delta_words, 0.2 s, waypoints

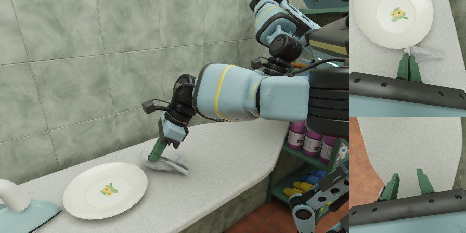R 258 279 684, -39 92 -11, -56 -14 82, 40. L -67 340 516, -50 87 -3, -12 -4 99, 2. Camera 1287, -1 40 92, 100 3 0

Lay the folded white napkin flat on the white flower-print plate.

R right 0 L left 31 up 4 near 27 tipnear 1 cw 3 tipleft 3 open 2
